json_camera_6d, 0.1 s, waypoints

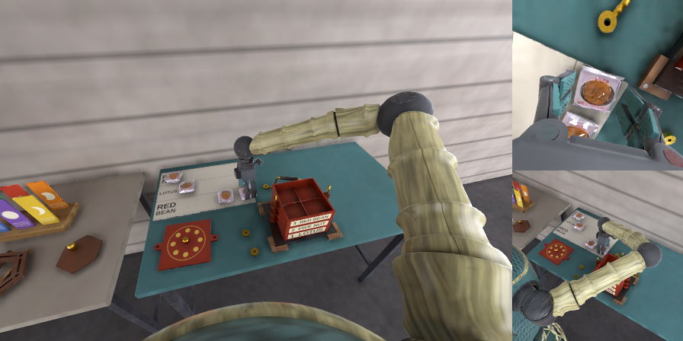R -40 85 887, 0 75 66, 36 62 -70, 77. Base. Head -10 41. Camera 694, 0 -75 -66
{"arm": {"position": [-0.040, 0.085, 0.887], "rotation": [0.932, -0.244, 0.268, 0.363, 0.617, -0.698], "gripper": 0.077}, "base": [0.000, 0.000, 0.000], "head": [-0.174, 0.722]}

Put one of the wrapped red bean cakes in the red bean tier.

{"arm": {"position": [-0.041, 0.094, 0.893], "rotation": [0.928, -0.249, 0.275, 0.371, 0.619, -0.692], "gripper": 0.077}, "base": [0.000, 0.000, -0.001], "head": [-0.171, 0.722]}
